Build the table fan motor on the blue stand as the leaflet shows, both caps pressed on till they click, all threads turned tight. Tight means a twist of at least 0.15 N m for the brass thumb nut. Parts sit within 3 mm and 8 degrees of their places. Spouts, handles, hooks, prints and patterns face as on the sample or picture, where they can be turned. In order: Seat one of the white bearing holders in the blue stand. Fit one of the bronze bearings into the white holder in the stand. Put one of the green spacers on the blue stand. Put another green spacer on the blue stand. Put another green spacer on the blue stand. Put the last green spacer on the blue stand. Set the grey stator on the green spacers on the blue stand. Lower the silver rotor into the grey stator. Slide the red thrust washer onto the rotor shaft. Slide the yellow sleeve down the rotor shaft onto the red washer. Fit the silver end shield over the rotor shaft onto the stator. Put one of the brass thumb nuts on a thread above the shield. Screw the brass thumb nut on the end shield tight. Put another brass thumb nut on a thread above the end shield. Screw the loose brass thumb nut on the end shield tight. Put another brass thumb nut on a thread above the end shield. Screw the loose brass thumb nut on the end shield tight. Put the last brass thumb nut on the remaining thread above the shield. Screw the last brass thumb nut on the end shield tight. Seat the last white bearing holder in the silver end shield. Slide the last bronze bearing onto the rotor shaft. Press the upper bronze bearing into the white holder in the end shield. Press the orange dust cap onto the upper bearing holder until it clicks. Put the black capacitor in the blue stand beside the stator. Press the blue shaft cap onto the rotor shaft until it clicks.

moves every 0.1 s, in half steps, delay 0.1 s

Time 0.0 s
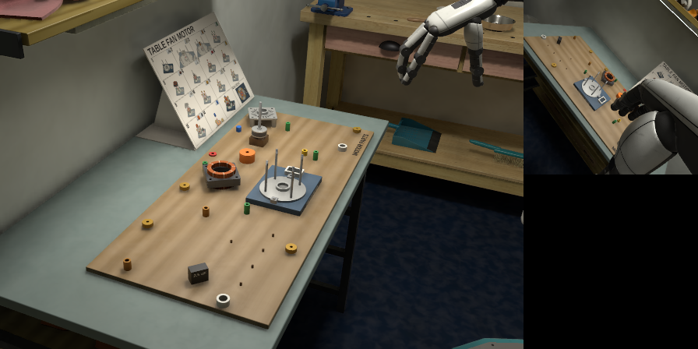C530 R606614564500600500400500500137t521485675i530648677m506649678r482650673l460647646e694532484

hold
B504502495
B513508483
B525515467
B537521452
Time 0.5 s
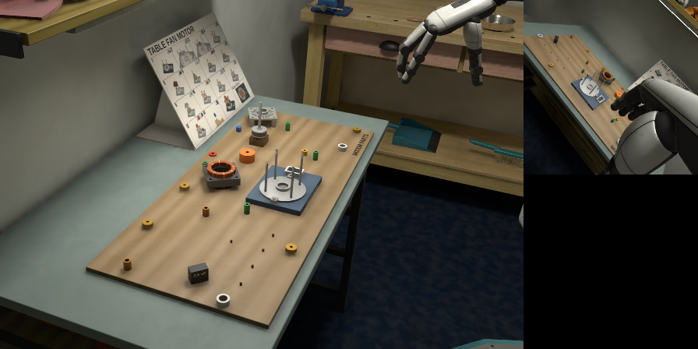C530 R605613565499600500400499503137t521484675i530648677m506649678r482650673l460647646e692532483

B545525441
B550527434
B551527433
B549526435
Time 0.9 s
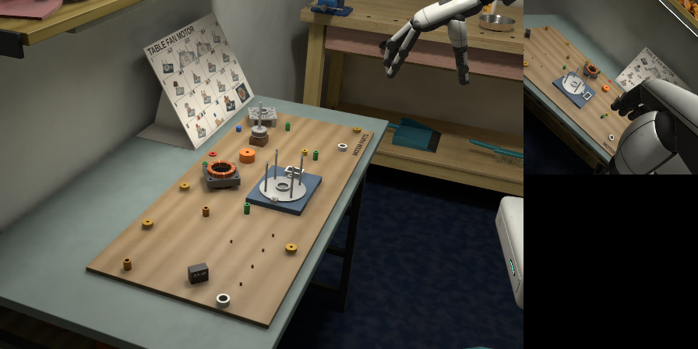C530 R598614571499600500402499521137t521484675i530648677m506649678r482650673l460647646e671532474

B543524442
B535519453
B524513468
B511506485
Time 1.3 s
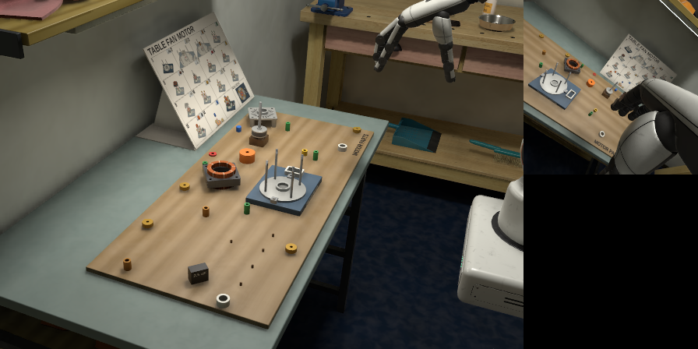C530 R592614577500600500407500538137t521484675i530648677m506649678r482650673l460647646e645532470

hold
hold
hold
hold
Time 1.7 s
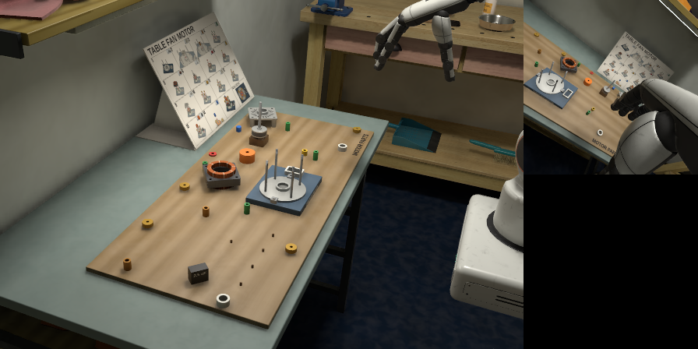C530 R593614578500600500408500538137t521484675i530648677m506649678r482650673l460647646e644532470

hold
R500504500
R500514500e500516500
R500528500e500532500
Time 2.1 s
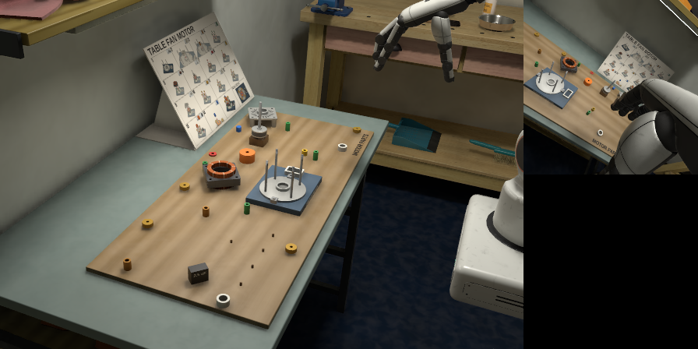C530 R593615578500600500408500538137t521484675i530648677m506649678r482650673l460647646e644534470

R500538500e500542500
R500548500e500542500
R500552500e500542500
R500548500e500542500
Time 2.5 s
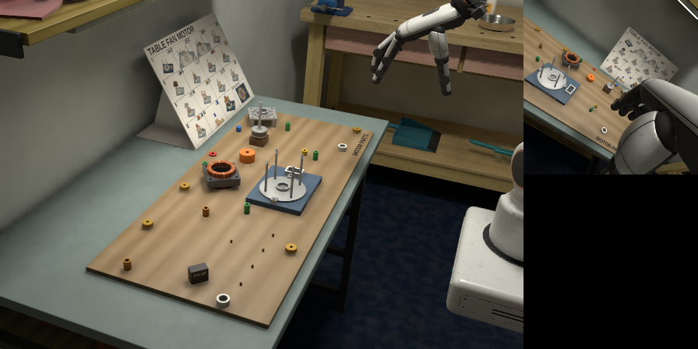C530 R593625578500600500408500538137t521484675i530648677m506649678r482650673l460647646e644543470

R500542500e500542500
R500540500e500542500
R500540500e500542500
R499540498e500542500
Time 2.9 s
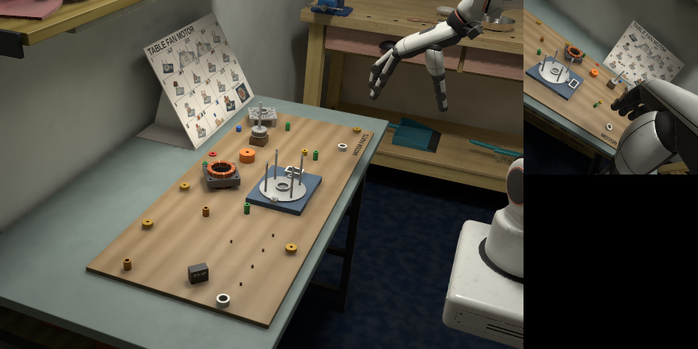C530 R593634578500600500407500538137t521484675i530648677m506649678r482650673l460647646e644549470

R499540498e501542497
R502542499e500542500
R502540499e500542500
R500540500e500540500
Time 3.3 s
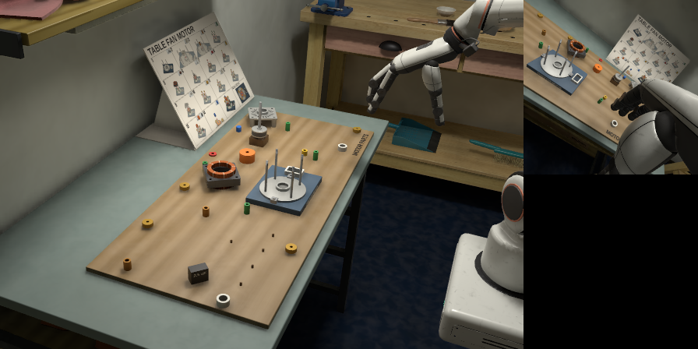C530 R593643578500600500407500538137t521484675i530648677m506649678r482650673l460647646e644559470

R500538500e500540500
R500538500e500540500
R500532500e501540497
R500522500e501536497
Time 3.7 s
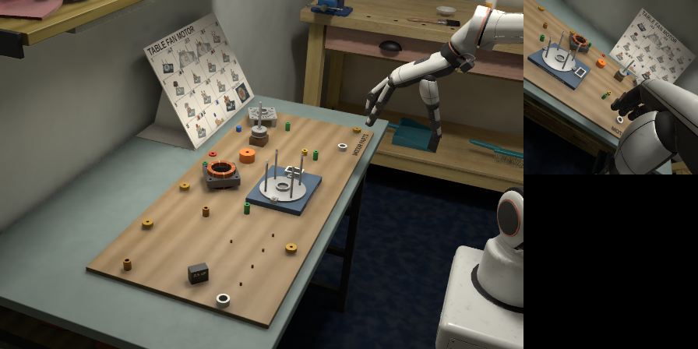C530 R593651578500600500408500538137t521484675i530648677m506649678r482650673l460647646e644567470

hold
hold
hold
hold
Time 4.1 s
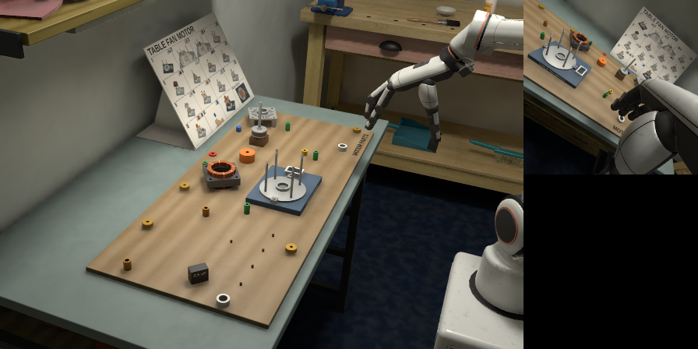C530 R593653578500600500408499538137t521484675i530648677m506649678r482650673l460647646e644572470

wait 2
Rr500498500
Ri502500500m501500500r500472500l501489505
Ri503500500m502500500r501427480l505450508
Ri503500500m503500500r503413438l510414480
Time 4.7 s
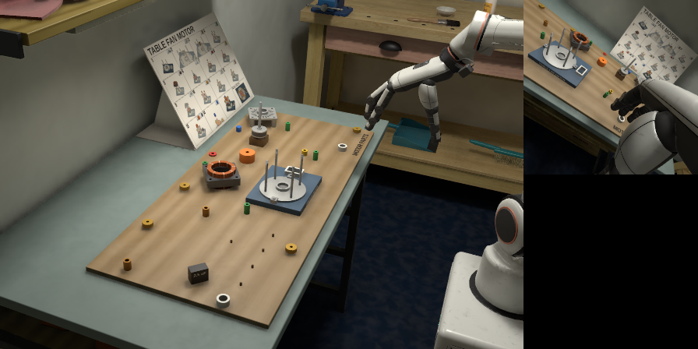C530 R593653578500600500408500538137t521485675i531648677m506649678r482632673l461640649e644572470

Rr503442426l509423439
Rr502480445l506460437
Rr501499479l500495459
Rr501500493l500502491
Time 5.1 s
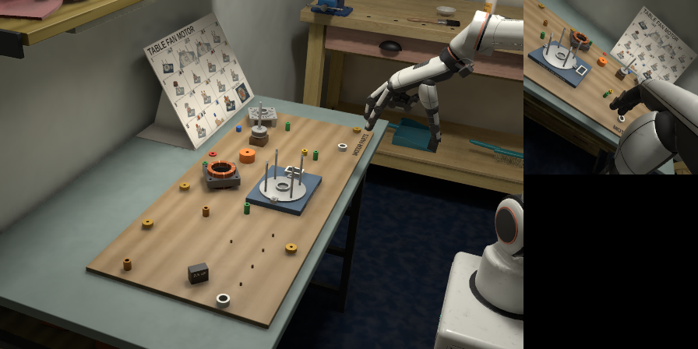C530 R593653578500600500408500538137t521484675i533648677m509649678r485557598l470553593e644572470

R497500502t500502501i500494501m500497500l500502494
R489504512t500508501i500489501m500492500l501501497
R478510525t500512502i501486501m500488500
R466516535498502501500t500514501i501489500m500488500
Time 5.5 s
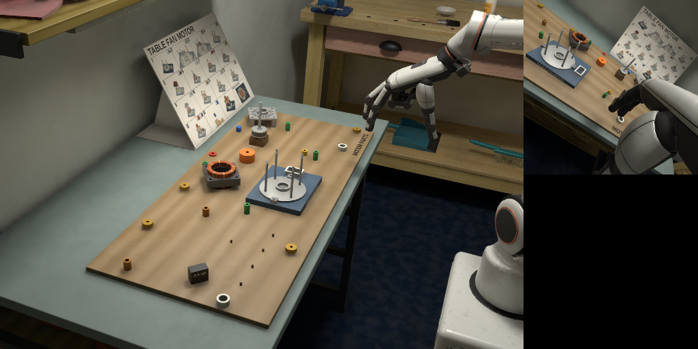C530 R591654580500600500407500538132t521488676i533639678m509644678r486557593l470556585e644572471

R459516543i500489500m500488500
R457516547499500503500t500505500i500489500m500488500
R457516547499500503500i500489500m500488500
R458518545499502503500t500501498i500489500m500488500
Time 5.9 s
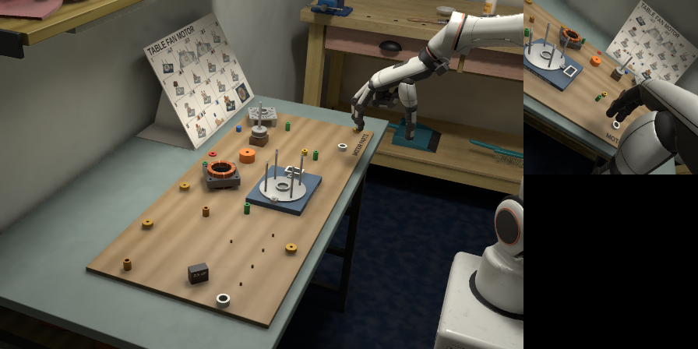C530 R582657589499600498408500538104t522501678i534624678m509628678r486557593l470556585e642570483

R457518547t500507499i500489500m500488500
R458516548501502504500t500511500i500489500m500488500
R458516545t500511500i500488500m500488500
R458516545t500512500i500488500m500488500
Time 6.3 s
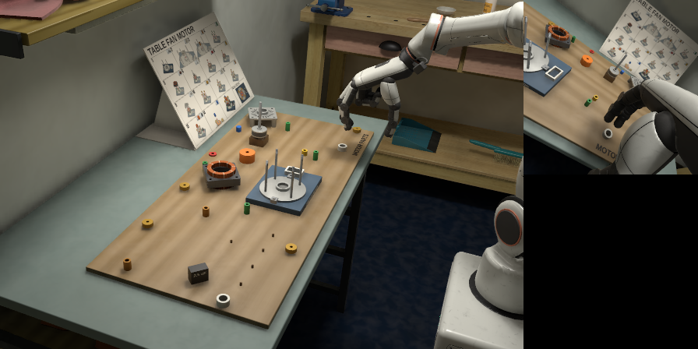C530 R573661599498600497408500539082t522509677i534611678m509613678r486557593l470556585e638571497

R458516545501502502500t500511500i500487500m500488500
R466514538499502503500t500511500i500488500m500488500
R473510528t500511500i500494500m500494500
R486502515t500511500i500496500m500495500
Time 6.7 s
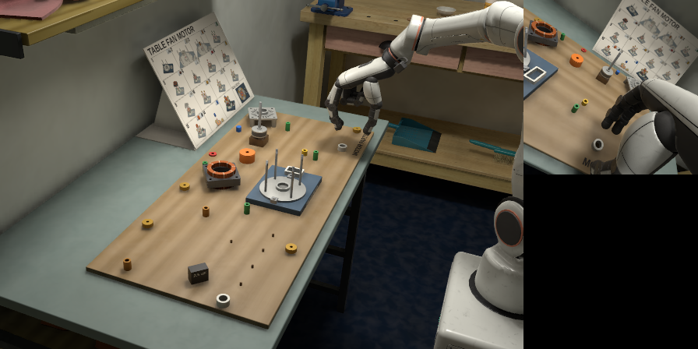C530 R565665608498600495408500540053t522522677i534595678m509598678r486557593l470556585e633573508

Rt500512500m500497500
Rt500512500
Rt500508498i499495498m500495498r500500499l500500499
Rt500501500i500500499m500499500r500500501l500500499
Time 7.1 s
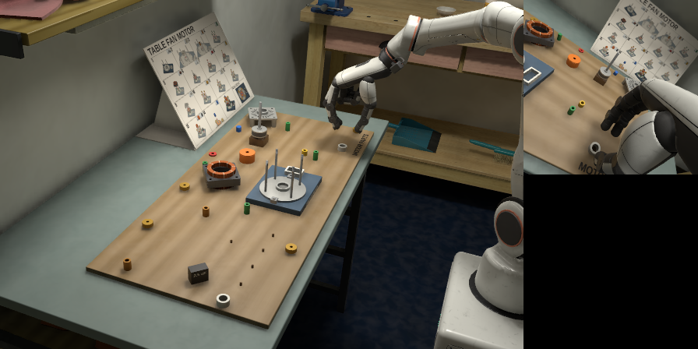C530 R564665609497600496408499540033t522538677i534592678m508593678r486557593l470556585e633573510

Rt500503500i500499500m500499500r499500500
R502498499t501515497i499495499m500495498r500501498l500500498
Rt500501500i500502500m500501500r499500500l500500501
R502498499t499498501r500500501
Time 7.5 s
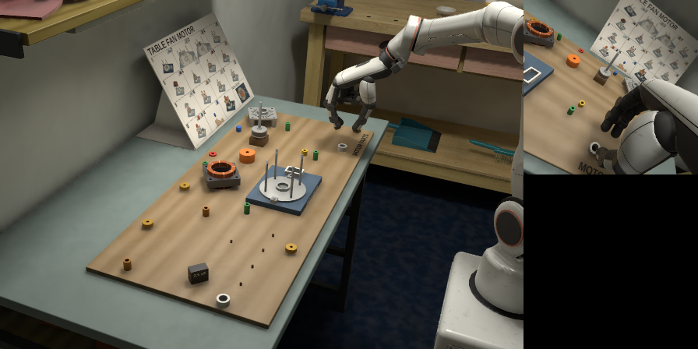C530 R564665609497600496408499540022t522546675i533588677m508590676r486557592l470556583e633573510

R502498499i501505501
hold
hold
R500510500
R498522501
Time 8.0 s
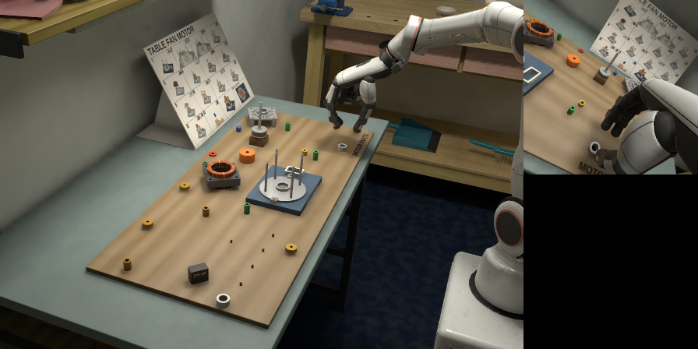C530 R564665609497600496408498540032t521540677i534593678m509593677r486557594l469556585e633573510

R498536501
R497540502
R497536502
R498524501503500501500
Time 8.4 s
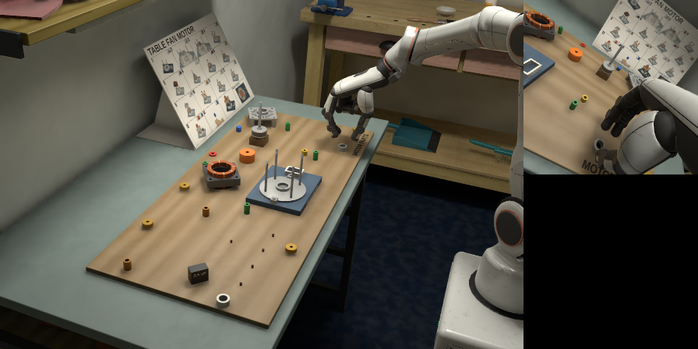C530 R563673610497600496408499540032t521540677i534593678m509593678r486557594l469556585e632574513

R499512498
hold
hold
R502498499
hold
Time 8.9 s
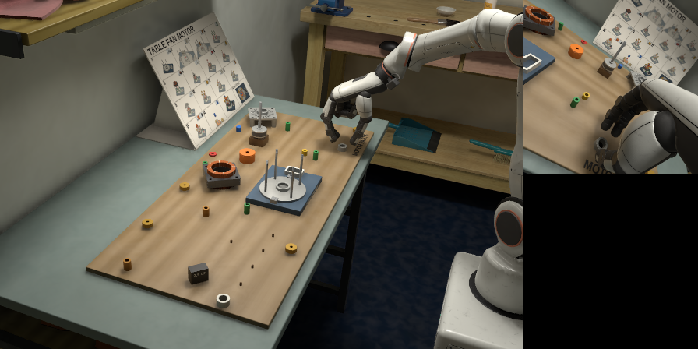C530 R563675610497600497408498540032t521540677i534593678m509593678r486557594l469556585e631574513

R502502499
R500508500
R500510500
R500510500
R501508497
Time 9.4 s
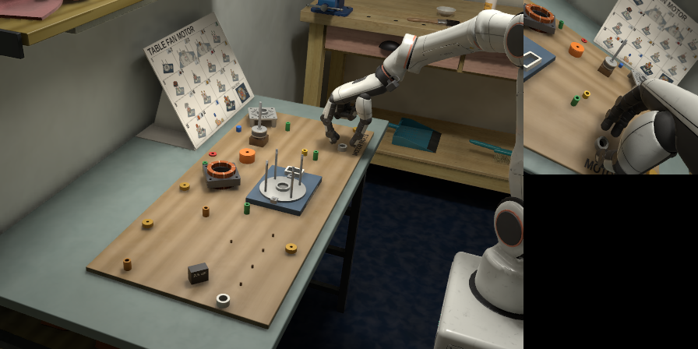C530 R563677610497600497408498540032t521540677i534593678m509593678r486557594l469556585e631575514

R501508497
R502508499
R500510500
R500508500
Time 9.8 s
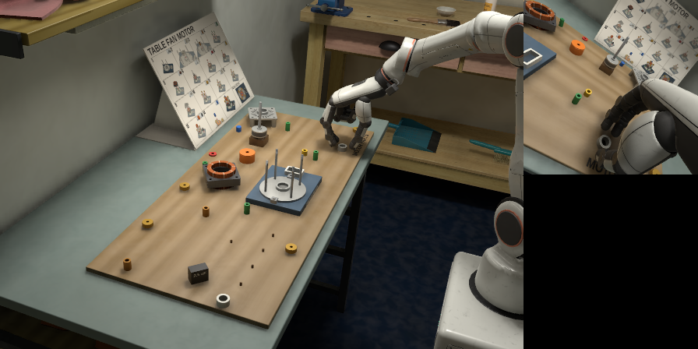C530 R563679610497600497408498540032t521540677i534593678m509593678r486557594l469556585e631575515

R501508497
R501510497
R502510499
R502498499
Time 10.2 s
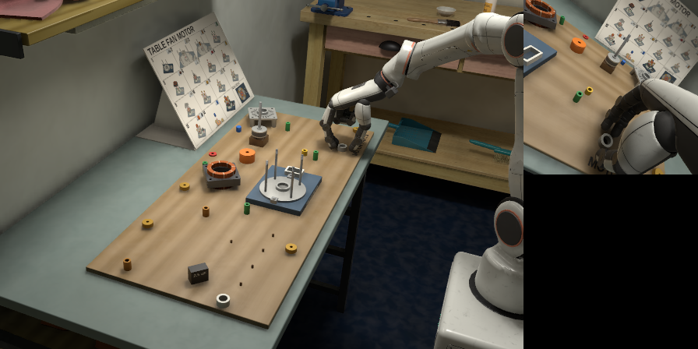C530 R563681610497600497408498540032t521540677i534593678m509593678r486557594l469556585e631575515

hold
hold
hold
hold
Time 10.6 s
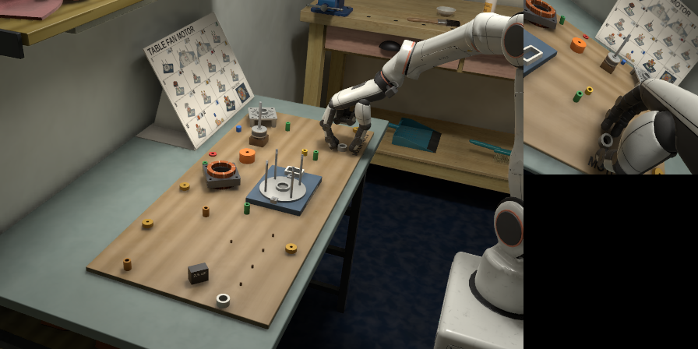C530 R563681610497600497408498540032t521540677i534593678m509593678r486557594l469556585e631575515

Rt500499499
Rt500507499i500496500m500496500
R500498500
R500498500501500502500t500504500i500496500m500496500
Rt500502500i500496500m500496500
Rt500502500i500496500m500496500
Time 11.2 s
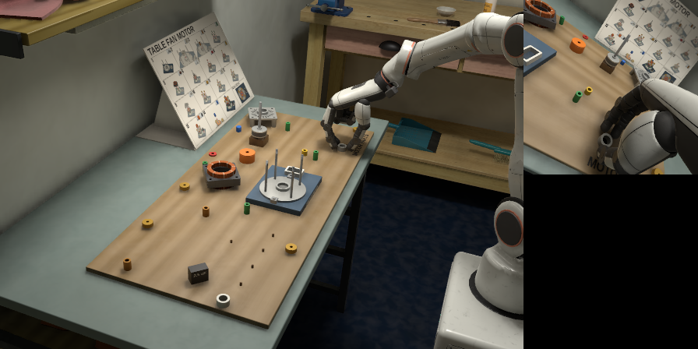C530 R563681610496600497408498540022t521546676i534589678m509589678r486557594l469556585e631575515

Ri500496500m500496500
Rt500503500i500495500m500496500
Rt500498500i500501500m500496500
Ri500501500m500495500
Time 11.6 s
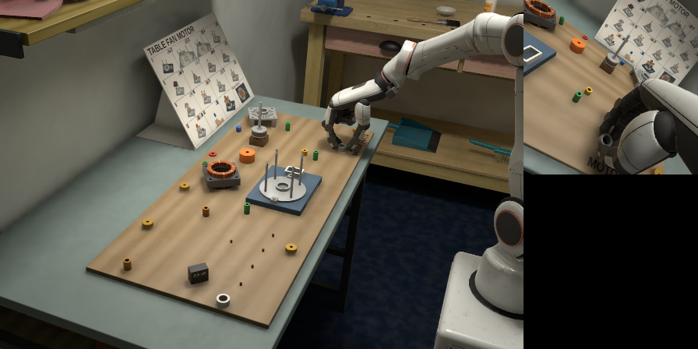C530 R563681610496600498408497540017t521547677i534585678m509584678r486557594l469556585e631575515

Rt500503499i499498499m500500499
Rt501509498i499494499m500499499r500500497l501500497
Rt501510498m500500499r500500496l501501496
Rt500507498i500496499r500500496
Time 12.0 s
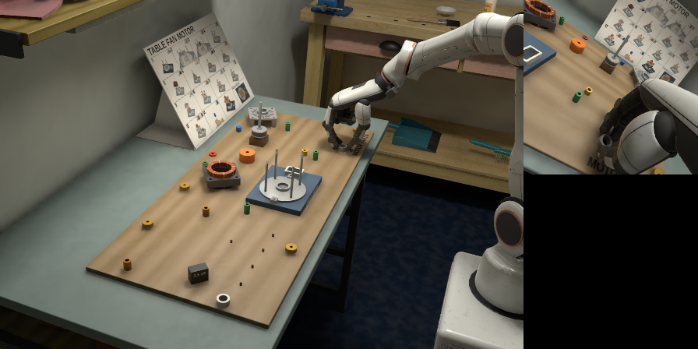C530 R563681610496600498408497540017t521546676i534585678m509583677r486557593l469556584e631575515

Rt500507499i499496499m500498499r500500496l501501496
Rt501508498i499495498m500497498r500500496
Rr500501496l501501497
Rt501509498m500496499r500501496l500501497
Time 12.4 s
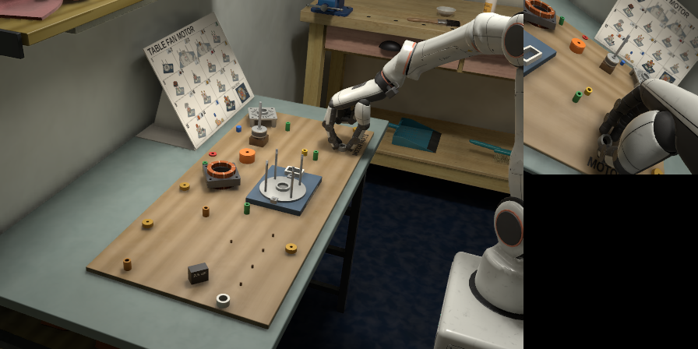C530 R563681610496600498408497540015t521548676i534584678m509584677r486557588l470557579e631575515

R499498498i499494499r500501496l500501497
Rr500501496l500501497
R499500498r500501496l500501497
Rt501510497i499494498l500501497
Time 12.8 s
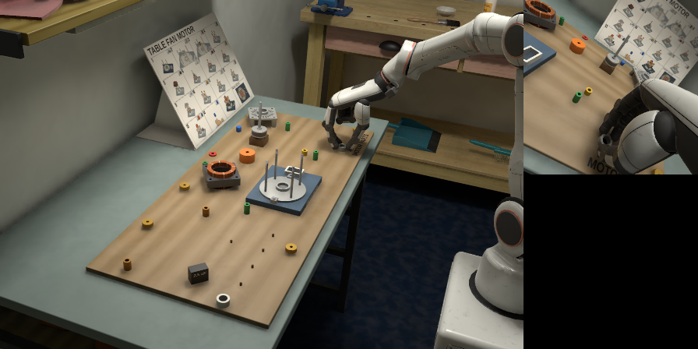C530 R563680610496600498408497540015t521548677i534584678m509583678r486558583l469558575e631575515

Rr499502498
R501498497m500496498
R499486496r499502499
R497472492t501511497
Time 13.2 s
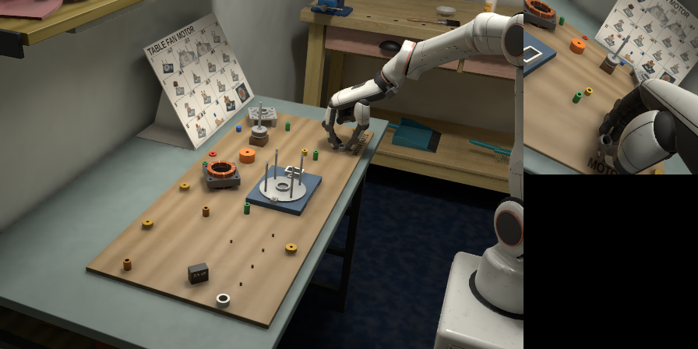C530 R563680610496600497408497540015t521548676i534584678m509583678r486560580l469559573e631575515

R492466488i499494498
R488466482r500501499
R477462463497502499500
R464452444t501512497i498493498
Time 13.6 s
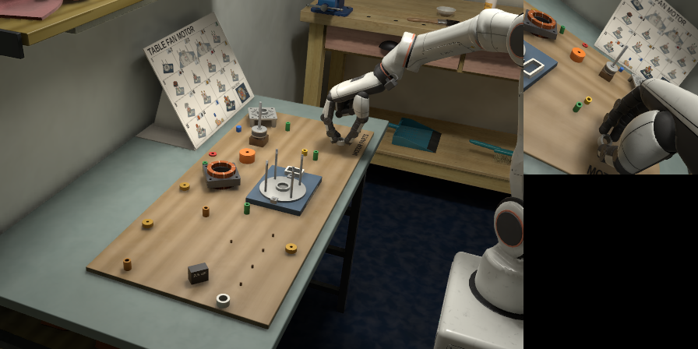C530 R560673607496600497409497540015t521548676i534584678m509583677r486561580l469559572e631574512

R451450429500502500500
R446452421
R444456415500502500500
R441458414
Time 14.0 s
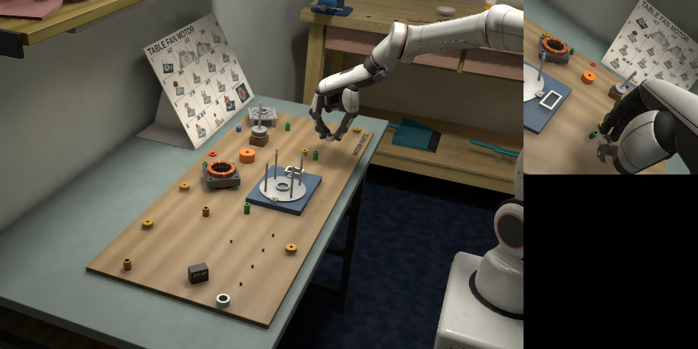C530 R550663591496600497409498542015t521548677i534584678m509583677r486561579l469559572e634571500

R440464413498502501500
R441466414498502501500
R441470410497502499500
R440474413
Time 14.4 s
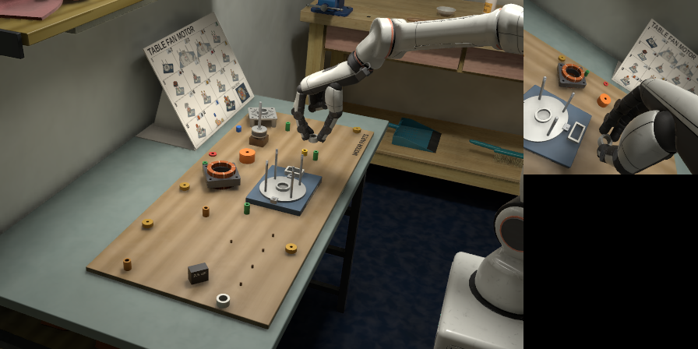C530 R537656572496600497410498544015t521548677i534584678m509583677r486561579l469559572e638570491

R440482413498502501500
R441488414
R451498429497502502500
R464508447497502502500
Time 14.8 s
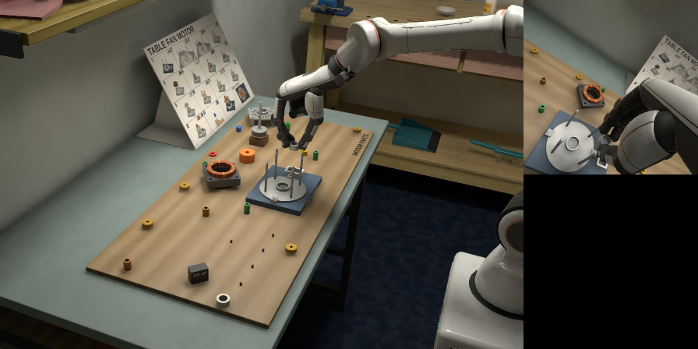C530 R524653554497600497411498545015t521548677i534584678m509583677r486561579l469559572e641570487

R480518468
R490526482
R497542495
R499554498
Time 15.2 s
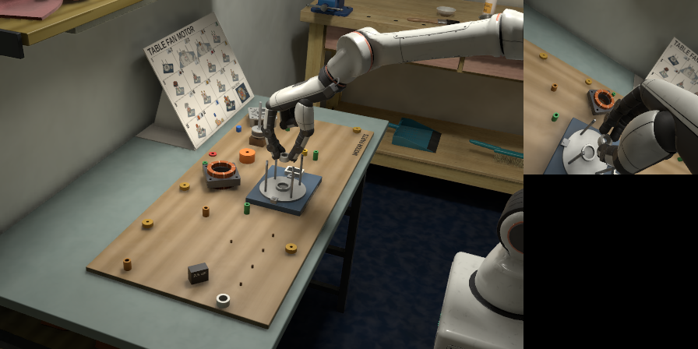C530 R519657547496600496411499546015t521548677i534584678m509583677r486561579l469559572e640570488

R500552500
R503540501
R503522501
hold
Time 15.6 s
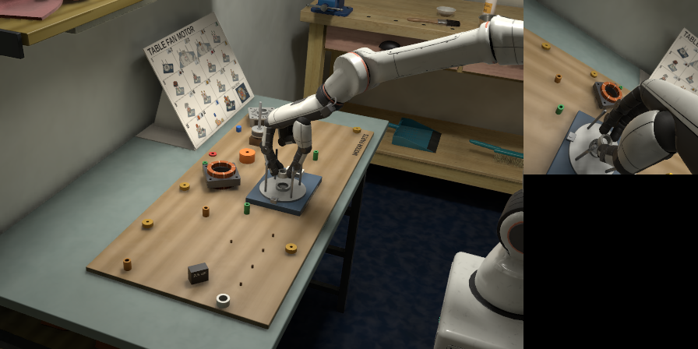C530 R519668547496600495411499546015t521548677i534584678m509583677r486561579l469559572e638570490

hold
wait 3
R501500502
hold
hold
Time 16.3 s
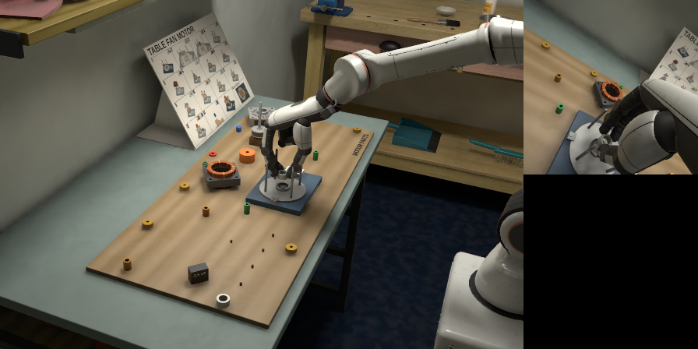C530 R519668547496600496411498546015t521548677i534584678m509583677r486561579l469559572e637570490

hold
R501502502498500497500
R501506502495500493500
R501510502494500492500
R501510502493500490500
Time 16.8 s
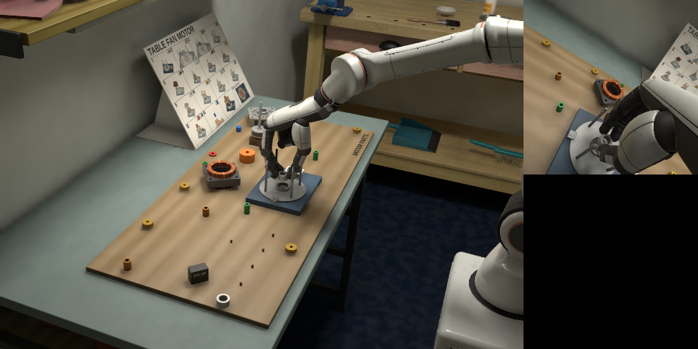C530 R520669548500600493411503546015t521548677i534584678m509583677r486561579l469559572e635570491

R499510503493500490500
R498510501492500491500
R498510501493500493500
R501508502495500493500
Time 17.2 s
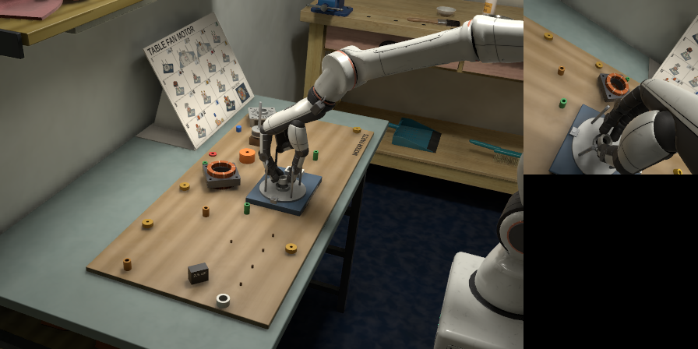C530 R519672548507599487412512545015t521548677i534584678m509583677r486561579l469559572e630571494

R501506502
R500506500
R500506500
R500502500501500502500
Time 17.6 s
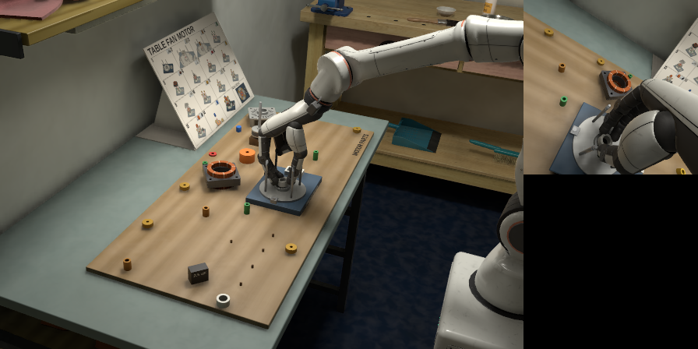C530 R519673548508599486412514545015t521548677i534584678m509583677r486561579l469559572e629571495

R502500499504500509500
R503502498507500514500
R508502497509500516500
R509502496509500516500
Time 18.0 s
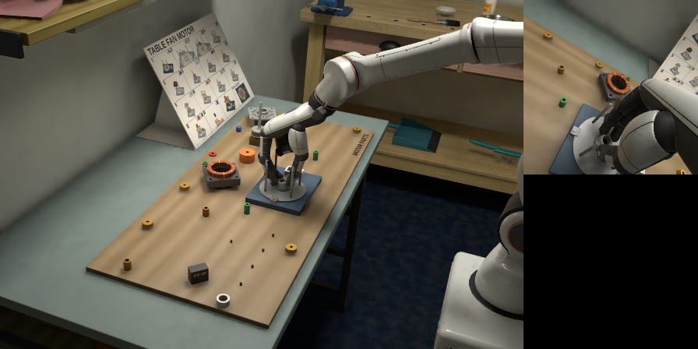C530 R519674548502599490411506546015t521548677i534584678m509583677r486561579l469559572e631571494

hold
R504500499501502504500
hold
R500500500500500500500
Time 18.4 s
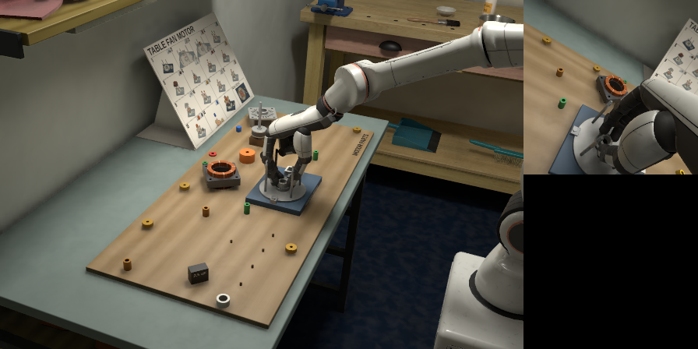C530 R520674548495600493411499546015t521548677i534584678m509583677r486561579l469559572e635570491

hold
Rt501509498i499494498m500498500
Rt500503499i500498499m500499500
Rt500499500i500501500m500501500
